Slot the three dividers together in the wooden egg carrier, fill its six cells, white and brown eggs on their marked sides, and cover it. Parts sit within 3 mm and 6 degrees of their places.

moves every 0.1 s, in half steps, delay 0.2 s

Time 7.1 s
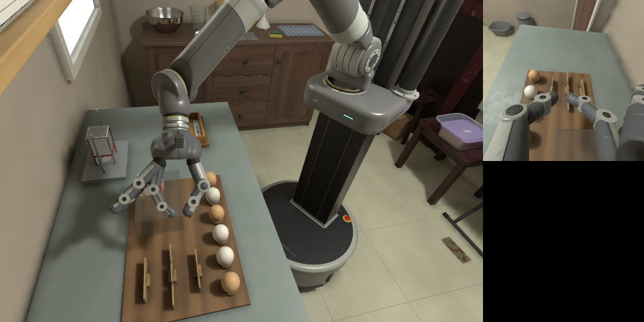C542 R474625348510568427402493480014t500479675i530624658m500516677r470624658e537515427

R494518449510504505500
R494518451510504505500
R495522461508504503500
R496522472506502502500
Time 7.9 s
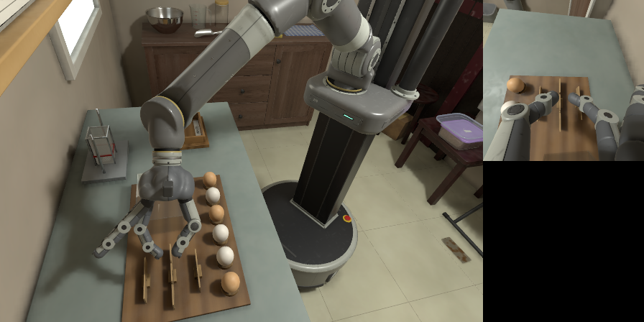C542 R471634332505576436402492483016t500479676i530624658m500519678r470624658e538524415

hold
R500500500
hold
hold
hold
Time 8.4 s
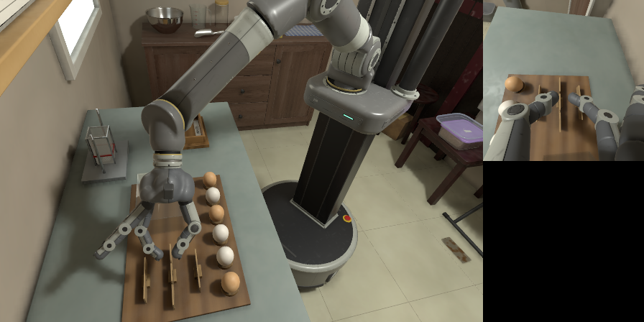C542 R471635332505576435402492483016t500479676i530624658m500519678r470624658e538524415

R500508500
R500518500
R500536498
R502550498e489530487
R502558498
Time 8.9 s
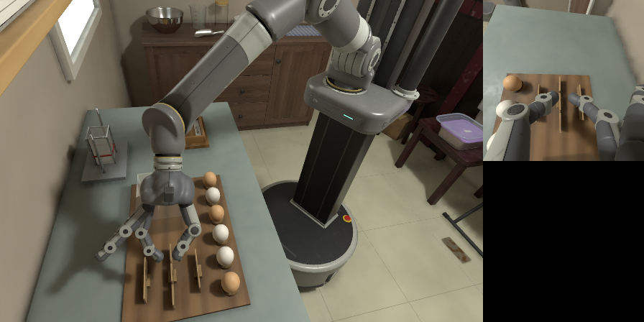C542 R471639332505576435402492483016t500479676i530624658m500519678r470624658e537527414

R500558498
R500548500
R500538502
R500524500
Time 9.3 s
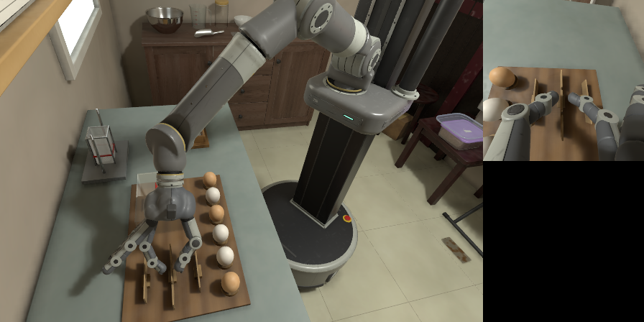C542 R471651331505576435402492483016t500479676i530624658m500519678r470624658e533534412

R500516502t500504500m500496500
R500508502t500505500
R500506502t500505500m500495500
Rt500505500m500495500
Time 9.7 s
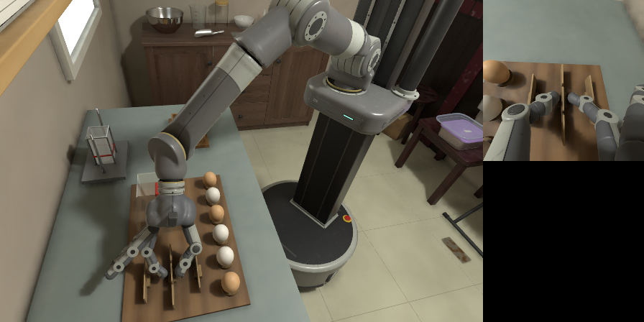C542 R471655332505576435402492483011t500482676i530624658m500516678r470624658e532537412

Rt500505500m500495500
Rt500505500m500495500
Rt500505500m500495500
Rt500501500m500499500
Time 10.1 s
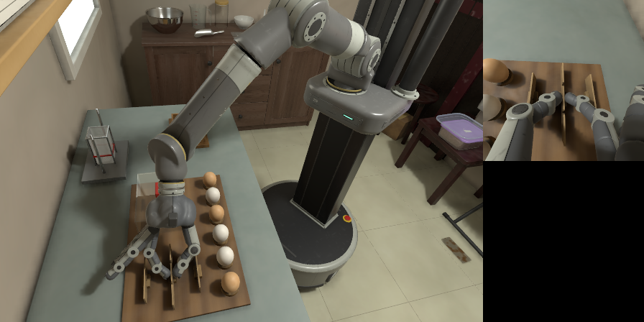C542 R471656332505576435402492483001t500487676i530624658m500511678r470624658e532537412

Rt500503498i500499500m500495497r500499500
R500496500t500506497i500496504m500490495r500496504
R500490498t500507496i500492507m500488494r500492507
R502480500i500492507m500489495r500492507
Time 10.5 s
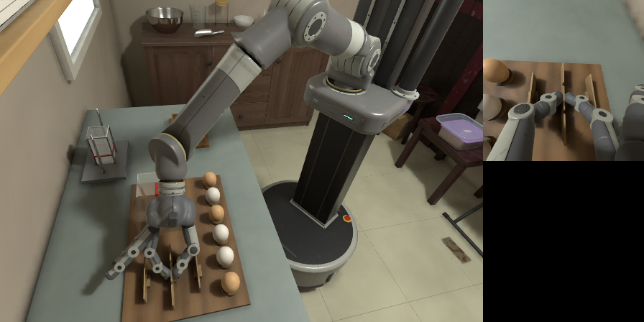C542 R471655332505576435402492483000t500488676i530621661m500510678r470621661e532537412

R502472500t500507497i500491506r500491506
R500466500i500493505r500493505
R498466500i500495503r500495503
R500474500500500498500
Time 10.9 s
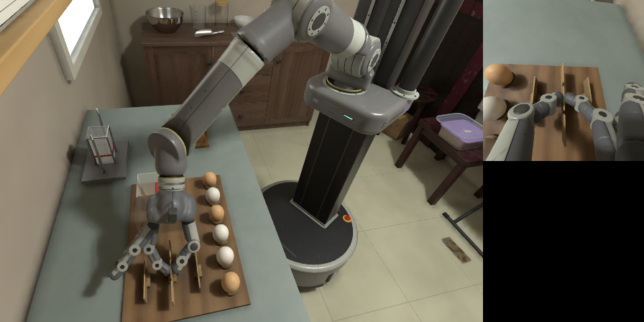C542 R471650332505576435402492483000t500488675i530608670m500510677r470608670e534533413

R500482500
R500490500
R500494498
hold
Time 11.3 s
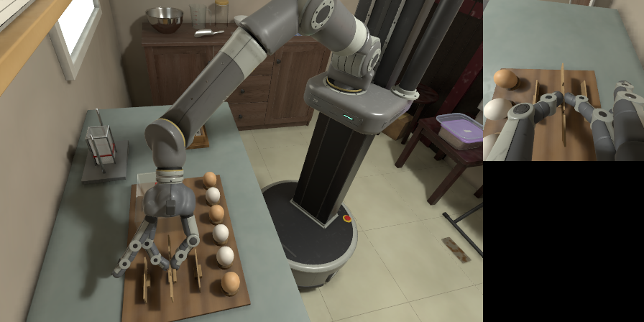C542 R471646332505576435402493483000t500488675i530602674m500510677r470602674e535531413

hold
hold
R500490500
R500476502
R500460504
